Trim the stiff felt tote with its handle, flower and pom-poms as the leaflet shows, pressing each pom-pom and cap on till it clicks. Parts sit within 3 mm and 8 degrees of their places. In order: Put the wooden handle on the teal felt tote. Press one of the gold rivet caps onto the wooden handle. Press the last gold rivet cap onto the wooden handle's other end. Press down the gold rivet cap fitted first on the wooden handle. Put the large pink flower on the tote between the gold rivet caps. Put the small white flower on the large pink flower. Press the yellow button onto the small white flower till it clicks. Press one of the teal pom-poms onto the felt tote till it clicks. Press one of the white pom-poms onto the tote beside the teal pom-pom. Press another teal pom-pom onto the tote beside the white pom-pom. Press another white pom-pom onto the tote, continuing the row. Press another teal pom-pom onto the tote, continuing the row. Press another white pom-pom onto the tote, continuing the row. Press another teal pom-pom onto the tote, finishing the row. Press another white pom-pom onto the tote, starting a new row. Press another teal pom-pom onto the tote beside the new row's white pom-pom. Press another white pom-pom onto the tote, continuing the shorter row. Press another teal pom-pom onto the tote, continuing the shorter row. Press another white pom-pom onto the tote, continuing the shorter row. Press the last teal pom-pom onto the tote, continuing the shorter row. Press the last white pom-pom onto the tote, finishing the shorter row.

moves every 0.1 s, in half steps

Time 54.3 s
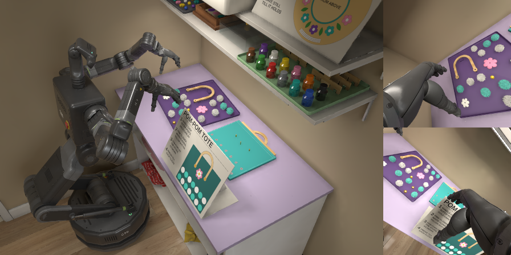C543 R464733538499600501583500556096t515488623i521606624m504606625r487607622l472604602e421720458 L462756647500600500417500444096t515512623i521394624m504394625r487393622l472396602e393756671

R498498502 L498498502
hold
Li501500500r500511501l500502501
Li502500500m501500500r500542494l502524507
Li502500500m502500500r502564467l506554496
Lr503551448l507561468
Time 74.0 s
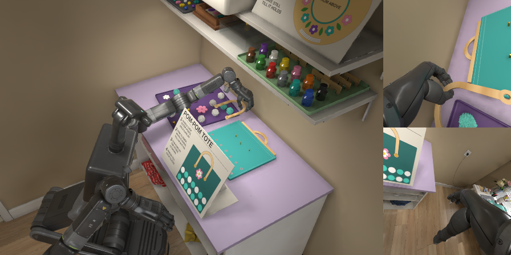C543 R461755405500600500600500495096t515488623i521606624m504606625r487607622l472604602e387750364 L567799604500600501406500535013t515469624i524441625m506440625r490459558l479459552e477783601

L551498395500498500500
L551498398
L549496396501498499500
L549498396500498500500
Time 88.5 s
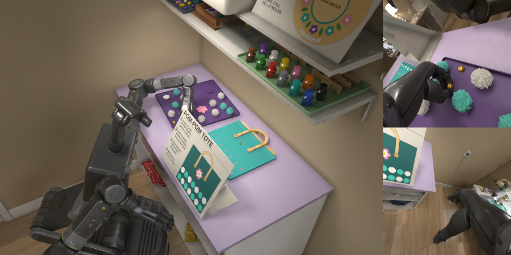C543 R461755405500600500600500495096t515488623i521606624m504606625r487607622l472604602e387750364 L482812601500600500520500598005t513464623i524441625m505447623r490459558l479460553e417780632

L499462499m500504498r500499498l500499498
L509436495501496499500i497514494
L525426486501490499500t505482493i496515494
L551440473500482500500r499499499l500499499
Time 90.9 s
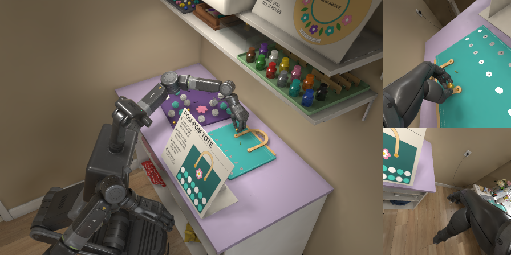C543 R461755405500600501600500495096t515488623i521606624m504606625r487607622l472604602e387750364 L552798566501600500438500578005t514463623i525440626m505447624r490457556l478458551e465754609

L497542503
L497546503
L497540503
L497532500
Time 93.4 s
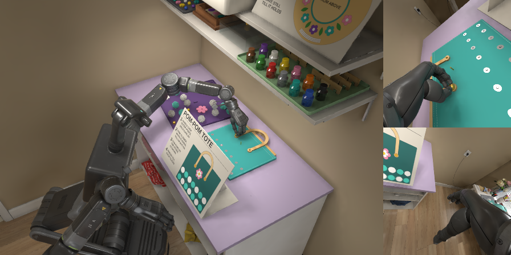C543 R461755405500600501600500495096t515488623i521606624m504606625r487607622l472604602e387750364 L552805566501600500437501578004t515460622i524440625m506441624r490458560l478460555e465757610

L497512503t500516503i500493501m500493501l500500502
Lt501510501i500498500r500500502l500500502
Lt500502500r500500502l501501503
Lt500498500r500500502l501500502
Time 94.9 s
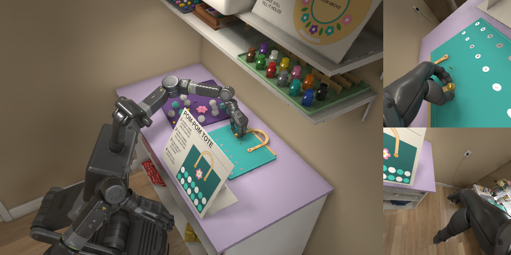C543 R461755405500600501600500495096t515488623i521606624m504606625r487607622l472604602e387750364 L552807566500600500437500578024t515473625i524434625m506434625r490460566l479461560e466763612

Le507540502
Le504538502
L497498500e507536499
Le504536499
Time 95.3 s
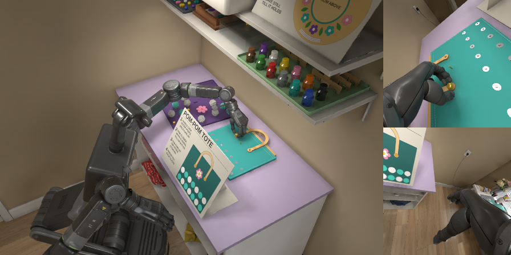C543 R461755405500600501600500495096t515488623i521606624m504606625r487607622l472604602e387750364 L552807566500600500437500578024t515473625i524434625m506434625r490460566l479461560e467770612

Le507536496
L499498501
hold
hold
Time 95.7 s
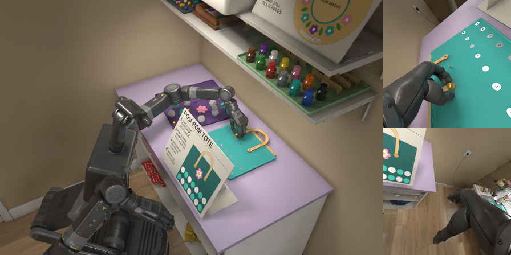C543 R461755405500600501600500495096t515488623i521606624m504606625r487607622l472604602e387750364 L552807566500600500437500578024t515473625i524434625m506434625r490460566l479461560e468775612

hold
hold
L496470501t500503500i500496500m500497500
L487446504
L452442516
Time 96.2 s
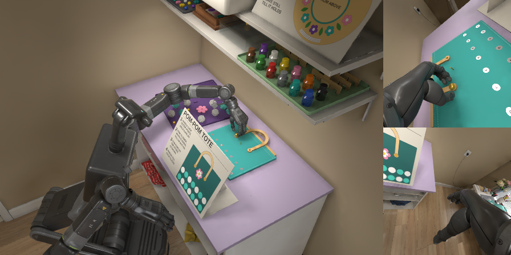C543 R461755405500600501600500495096t515488623i521606624m504606625r487607622l472604602e387750364 L551802566500600500437500578028t515475625i524431625m506432625r490460566l479461560e467773612

L416466530
L393484540
L386494541
L385498542
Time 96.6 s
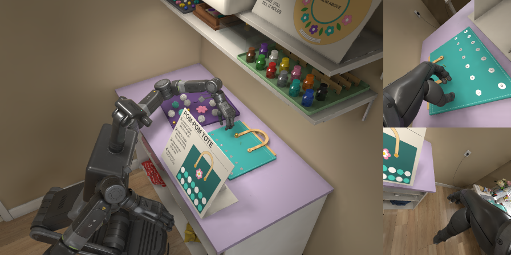C543 R461755405500600501600500495096t515488623i521606624m504606625r487607622l472604602e387750364 L533798573501600500437500578030t515475625i524430625m506431625r490460566l479461560e452774622

L385500539
L383500541
L383498541
L383498541
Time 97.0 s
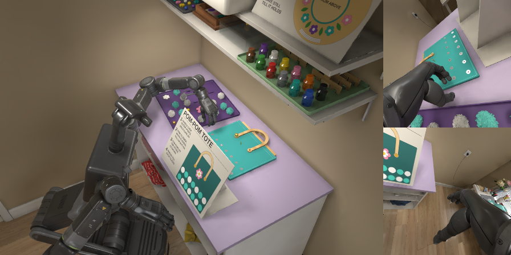C543 R461755405500600501600500495096t515488623i521606624m504606625r487607622l472604602e387750364 L514798580501600500437500578030t515475625i524430625m506431625r490460566l479461560e431775630

L383500541
L386498541e379506507
L386498541e378512497
L383498541e383520487
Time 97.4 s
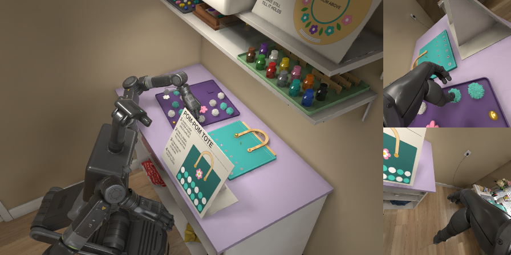C543 R461755405500600501600500495096t515488623i521606624m504606625r487607622l472604602e387750364 L488798589501600500437500578030t515476625i524430625m506431625r490460566l479461560e407776632

L386500541
L402500535
L422498527
L455498516
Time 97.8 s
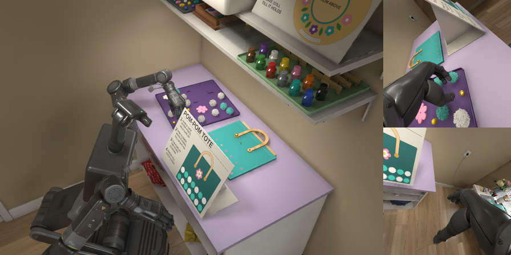C543 R461755405500600500600500495096t515488623i521606624m504606625r487607622l472604602e387750364 L469798596501600500437500578030t515476625i524430625m506431625r490460566l479461560e387779627

hold
hold
L501500499
hold
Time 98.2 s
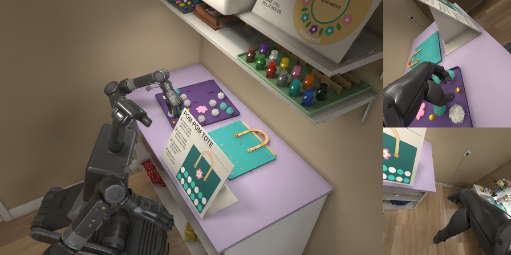C543 R461755405500600500600500495096t515488623i521606624m504606625r487607622l472604602e387750364 L467798597500600500437500578030t515476625i524430625m506431625r490460566l479461560e384780627

L499508499
L499524499
L500538497
L500544497
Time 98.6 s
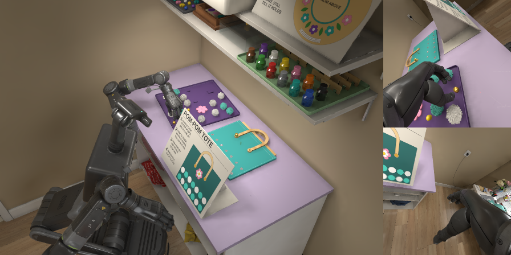C543 R461755405500600500600500495096t515488623i521606624m504606625r487607622l472604602e387750364 L467802596500600500437500578030t515476625i524430625m506431625r490460566l479461560e383780626

L500544497e486506494
L499542499e486506494
L499532499501500499500e490506495
L500520500
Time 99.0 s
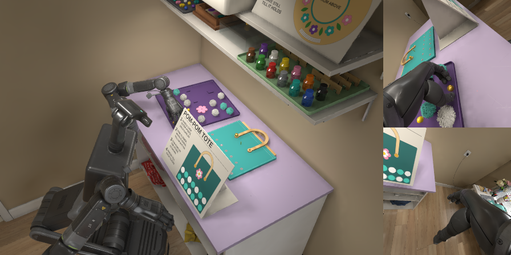C543 R461755405500600500600500495096t515488623i521606624m504606625r487607622l472604602e387750364 L466810596500600500437500578030t515476625i524430625m506431625r490460566l479461560e380781625

L501508499
hold
hold
Lt500495500i500503500m500503500
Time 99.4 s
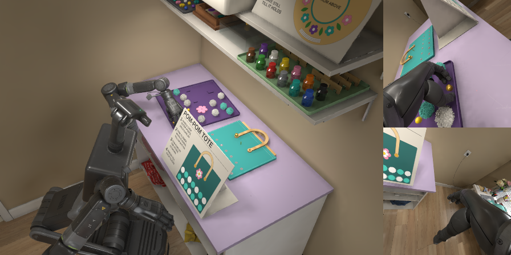C543 R461755405500600501600500495096t515488623i521606624m504606625r487607622l472604602e387750364 L466811596500600500437500578030t515476625i524430625m506431625r490460566l479461560e380781625

Lt500493500i500505500m500505500
Li500505500m500505500
Lt500492499i500505500m500505500
Lt500492499i500505500m500505500
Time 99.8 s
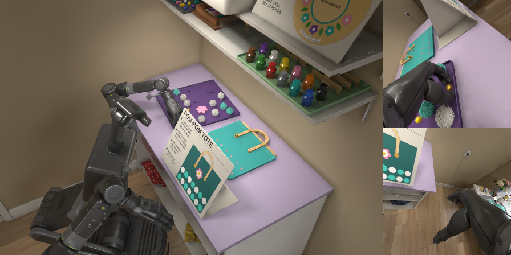C543 R461755405500600501600500495096t515488623i521606624m504606625r487607622l472604602e387750364 L466811596500600501437500578022t515473625i524435625m506436625r490460566l479461560e380781625

Li500505500m500505500
Lt500494500i500506500m500505500
Lt500494500i500506500m500505500
Lt500499500i499506500m500500499
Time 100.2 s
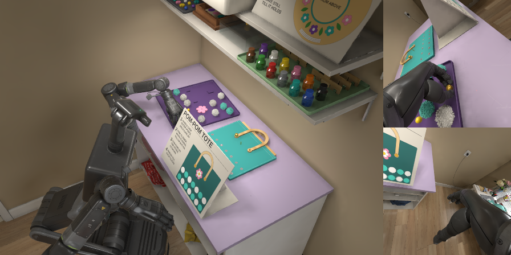C543 R461755405500600501600500495096t515488623i521606624m504606625r487607622l472604602e387750364 L466811596500600501437500578012t515469625i524443626m506441626r490460566l479461560e380781625

Li499506500
Lt501491498i499502499m500504498
Lt502482495i499505498m500509498r500500498l500500498
L501502501t503474491i498508496m499512496r500500497
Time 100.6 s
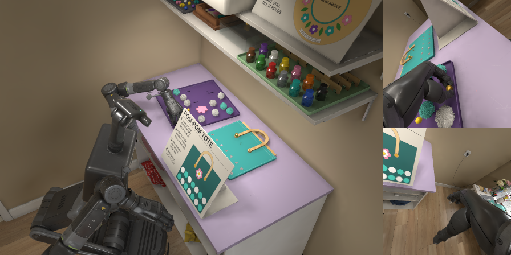C543 R461755405500600501600500495096t515488623i521606624m504606625r487607622l472604602e387750364 L466811596500600501437500578009t515468625i524445626m507441625r490460565l479461559e380781625

Lt503472489i498510495m499512494l501500497
Lm499513494r500500497
Lt502475490m499514493r500500497l501499497
Li498508497
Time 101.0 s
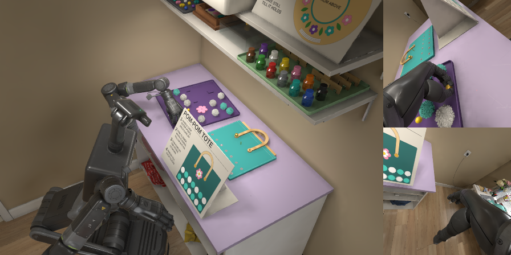C543 R461755405500600501600500495096t515488623i521606624m504606625r487607622l472604602e387750364 L466811596500600500437500578006t516465625i524448624m506441626r490460561l479461556e380781625

Li498507497r500500497l500500498
Lt501476491m500515493l500500498
Lt500477491r500499497l500500498
L500486500
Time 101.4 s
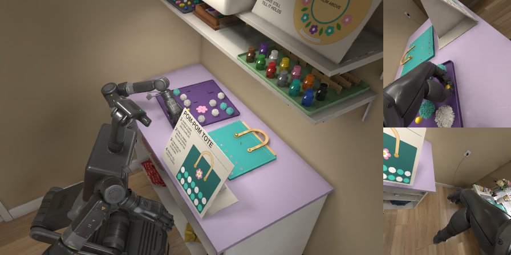C543 R461755405500600501600500495096t515488623i521606624m504606625r487607622l472604602e387750364 L466811596500600500437500578005t516464625i524448624m505441626r490460558l479460553e380781625

L500460500l500499498
L513438494t499480492i498505498m500514493r500499499
L532428485500496500500t498483494i499504499m500512494
L559442473499494501500r499499499l500499499
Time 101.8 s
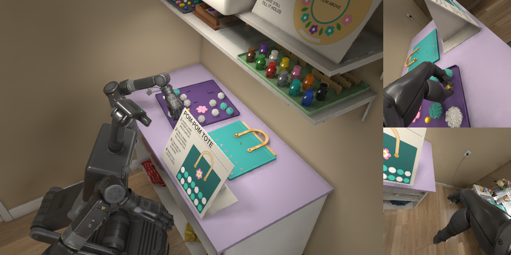C543 R461755405500600500600500495096t515488623i521606624m504606625r487607622l472604602e387750364 L469802595501600500437500578006t515465625i524447625m506441626r490458557l478459552e385779627

L585468463499492501500m500513494r499499499
L603490459500490500500
L608498456500488500500t499481493m499514493
L607500455500488500500t500478492i498505498m498516492
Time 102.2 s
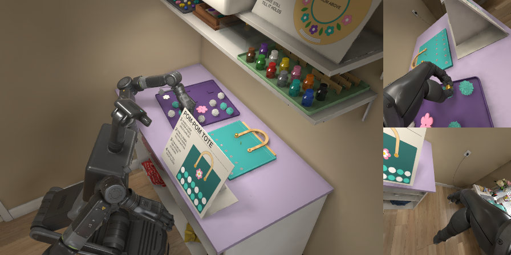C543 R461755405500600500600500495096t515488623i521606624m504606625r487607622l472604602e387750364 L487798588499600500432500573006t515465625i524448625m507440626r490458556l478458551e405775632

L607500452501488499500t501476491i498506498m498517492r500499500
L607498452500488497500i498506497
L607498452500488497500t500477491m500517491
L604498452500486497500t500478491
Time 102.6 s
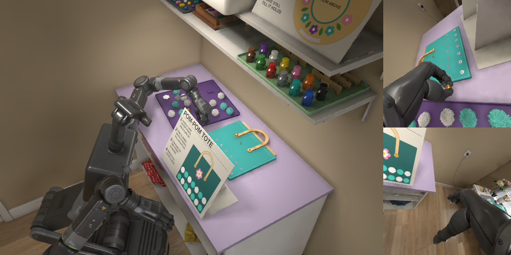C543 R461755405500600500600500495096t515488623i521606624m504606625r487607622l472604602e387750364 L508798578499600500426500568004t515464624i523448624m504440626r490457556l478458551e428775631

L603498447501484499500e605494473
L602498443501480499500e605490464
L599498440501478499500e600490458
L597498437500476497500t499479492m502518491e594490452
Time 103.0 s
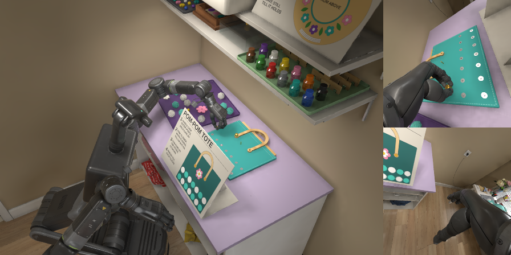C543 R461755405500600500600500495096t515488623i521606624m504606625r487607622l472604602e387750364 L528798568499600500419499558004t515463624i523448624m503441626r490457556l478458551e449774624

L595498435500474497500
L593498432500472497500
L591500431501472499500t496482492i500502499m505519489
L590498430501470499500t495483493i499506498
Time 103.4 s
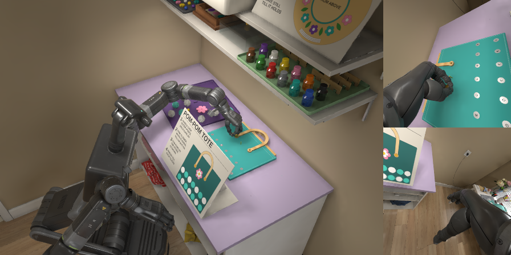C543 R461755405500600500600500495096t515488623i521606624m504606625r487607622l472604602e387750364 L547798554499600500410499543000t516460624i523450623m502442625r490457556l478458551e467771612

L587498427500468497500e579480418
L577498430500468497500t504485494m498506498
L565496441500472497500t504483493m497506498
L543498461500480497500t502501502i501497503m498501503r500503510l501503509
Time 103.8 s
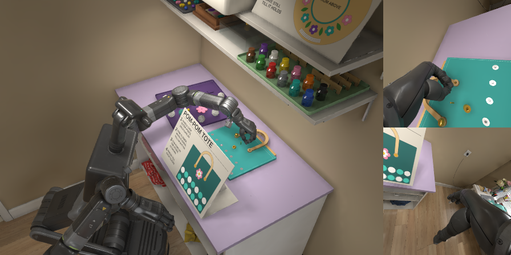C543 R461755405500600501600500495096t515488623i521606624m504606625r487607622l472604602e387750364 L562798540499600500403499524000t513455622i523452623m507447624r490457556l478458551e481768596

L521496481t502503502i501496502m499498501
L504498499501496499500t503495498i499502499m500503498r500502507l501501506
Lt503483493i498509496m499509495r500499498l500499498
Lt502490497i499505498m500506498r500500497l501500497
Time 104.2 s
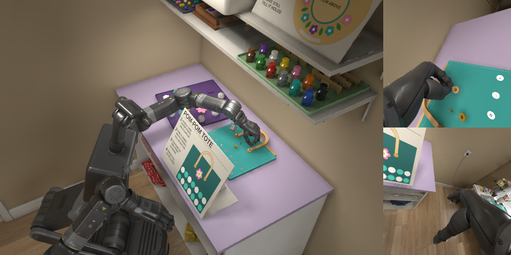C543 R461755405500600501600500495096t515488623i521606624m504606625r487607622l472604602e387750364 L565798538500600500402500520000t514456623i524450625m506448624r490460564l479461558e483768593

L499498501t501499500i500502500m500502500r500500497l501500497
Lt501499500i499501500m500501500r500500497l500499498
Ll500499498
Lr500499498
